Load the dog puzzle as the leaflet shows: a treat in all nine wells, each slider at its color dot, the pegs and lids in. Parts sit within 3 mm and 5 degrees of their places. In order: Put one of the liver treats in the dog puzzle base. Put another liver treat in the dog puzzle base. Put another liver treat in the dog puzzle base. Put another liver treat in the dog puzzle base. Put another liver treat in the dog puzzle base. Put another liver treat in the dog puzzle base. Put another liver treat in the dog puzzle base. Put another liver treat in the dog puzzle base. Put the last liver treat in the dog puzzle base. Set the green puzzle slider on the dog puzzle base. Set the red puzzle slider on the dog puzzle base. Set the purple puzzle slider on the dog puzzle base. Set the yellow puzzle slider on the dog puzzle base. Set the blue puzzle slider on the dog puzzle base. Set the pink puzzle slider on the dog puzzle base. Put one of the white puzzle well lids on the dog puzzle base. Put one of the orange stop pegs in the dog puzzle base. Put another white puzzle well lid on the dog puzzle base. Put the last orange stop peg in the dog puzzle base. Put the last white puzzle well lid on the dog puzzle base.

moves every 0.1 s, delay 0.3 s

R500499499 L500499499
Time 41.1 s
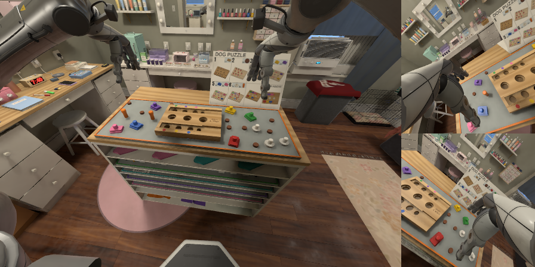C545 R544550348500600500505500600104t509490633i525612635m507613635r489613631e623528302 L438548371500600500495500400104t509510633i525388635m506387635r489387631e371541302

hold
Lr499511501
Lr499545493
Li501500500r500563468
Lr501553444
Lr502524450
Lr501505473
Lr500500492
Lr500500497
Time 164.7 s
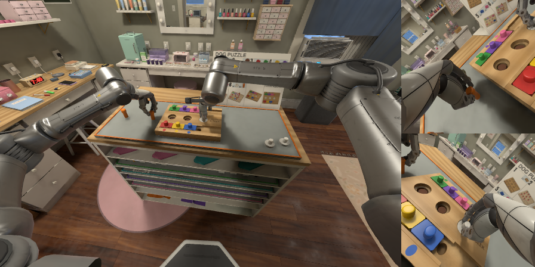C545 R505604378498600505492495600012t516535634i526564635m506564635r489546560e591540324 L438605391502600503457503410016t516465633i526432635m506435635r489457568e372578299

Rt499496500i499506500m501505500r500500507 Lt501486496r500499497
Rm501501501r500499506 Lt501486496r500499497
R501498499r500499505 L501497499t501486496
R501496499r500499504 L501495499t500486496r500499498
R503491498 L502490499t500487496
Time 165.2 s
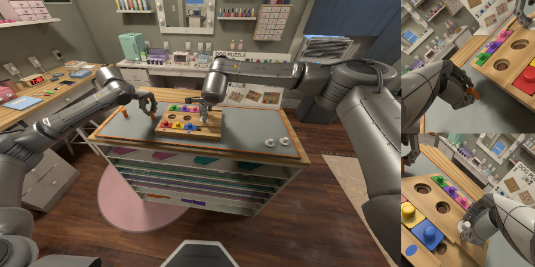C545 R505604378498600505492495600031t515527634i526574635m506574635r489545565e591540324 L438605391502600503457503410016t516466634i526433635m506435635r489456563e372578299

R507485496 L504483499t500487496r500498499
R517483491 L511477499501499500500t500487496
R531484486 L522473500t500486496
R542488480 L536474501501498500500t500486496
R550492477 L548478503501497500500t500487496
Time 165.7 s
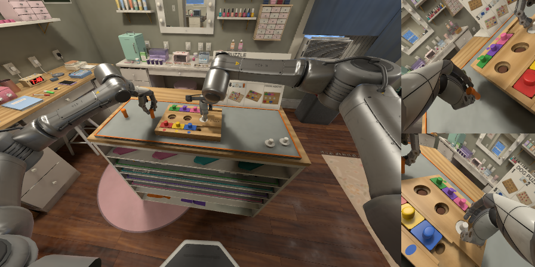C545 R506600377498600505492495600030t515527634i525574635m507574635r489544571e593538323 L438601391502600503457503410016t516466634i526433635m506435635r489454560e373576300

R553496476499500499500 L554484503500497500500t500487496
R553499475 L556490503501497500500t500484495i498508497m500507497
R552500475 L556493503501497500500t501482494i498509497m500508497
R553499475 L556494503501497499500t501480493i498510497m500509496
R553499475499500499500 L556495503501497499500t501480493
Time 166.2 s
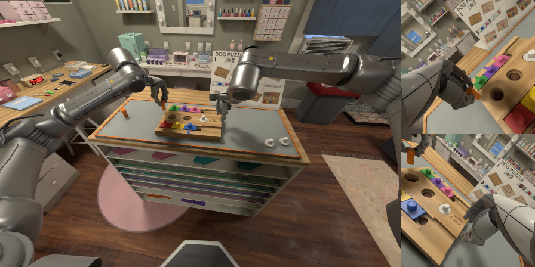C545 R527595368498600505492494600030t515527634i525574635m507574635r489544571e613534312 L457590392502600504461504408016t516466634i526433635m506435635r489453560e384573312

R553500474 L556496503502496500500t501481493
R552502475 L552497503502497500500t501481493
R551504476 L546500502501498499500t500481493e539497515
R545507479499500499500 L535503501501498499500t500481493
R536511482 L523506501t500481494
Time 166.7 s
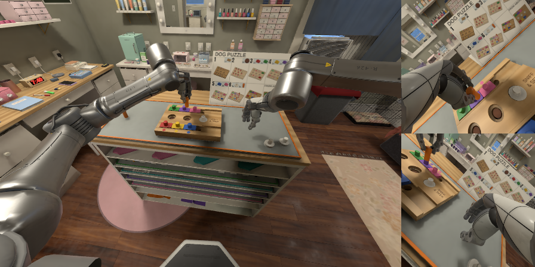C545 R555595355499600505492495600030t515527634i525574635m507574635r489544571e635532289 L487587394502600505467506406015t516465634i525432635m507435635r489453560e406573326

R523514487 L512510501t500484495i499509497m500507497
R511515494 L504513500t499488497i499508498m500506498
R504512498 L499512499t499487497
R500508499 L498507499t499487496
L499503499t500486496i499507498
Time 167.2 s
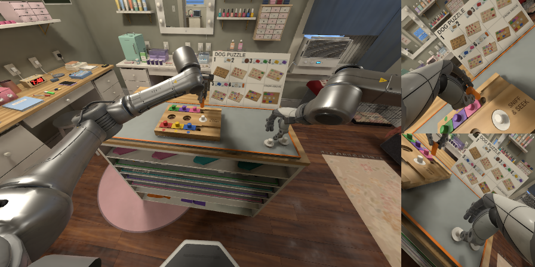C545 R576600345499600505492495600030t515527634i525574635m507574635r489544571e647532267 L503590396502600506469507405015t516465634i525433635m507435635r489453560e419574331

R499501498 Lt500486496
Lt500486496
R499499499 Lt500486496
Lt500486496
Lt500486496
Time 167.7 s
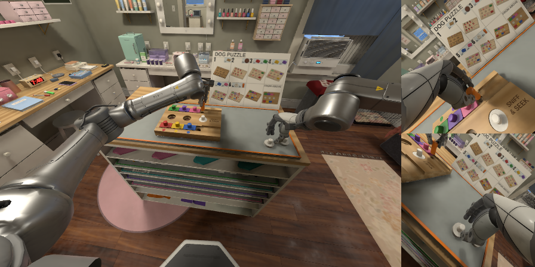C545 R577604345500600504492496600030t515527634i525574635m507574635r489544571e648533267 L504594396503600507470507405016t516466634i526433635m507435636r489453560e420576330

Lt500486496
R497499499 L497499499t500486496
Lt500486496
Lt500486496
Lt500486496
Lt500486496
Lt500486496
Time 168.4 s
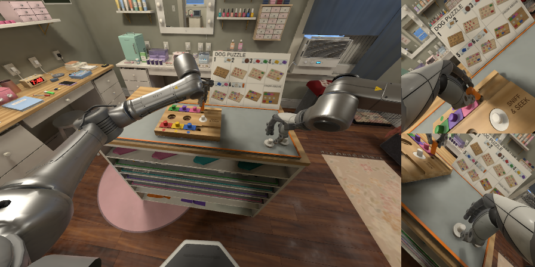C545 R577604345500600504492496600030t515527634i525574635m507574635r489544571e648533267 L503594396503600507469507405016t516466634i526433635m507435636r489453560e419576330

R498500499 L499500498t500486496
R498503499500499500500t500499500m500499500 L499502498500500501500t500486496
R498507499t500503500i500497500m500496500e498501505 L499505498t500487496
R499510499i500496501m500495500 L500507499t500486496
R499509499t501503501m500495500 L499507499t500486496
R499506499t500503501i500495500m500495500 L499505499t500486496
R499502499t501504500i500493499m500495500 L499502499t500486496
Rt501505500i500493500m500495500 L499501499t500487496
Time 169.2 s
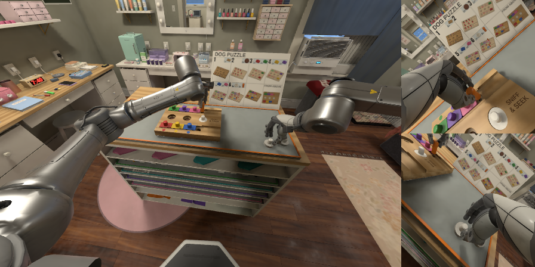C545 R576607345500600504491496600026t515529634i525572635m507571635r489544571e647534268 L503596396502600506469507405016t516466634i526433635m507435636r489453560e419577330

Rt501505500i500495500m500495500 Lt500487496
Rt501504500i500496500 Lt500486496
Rt500502499i500498499m500498499 Lt500486496
Rt501510496i499495498m499495497r500500498 Lt500486496
Rt502518494i498491497m499492496r500500497 Lt500487496
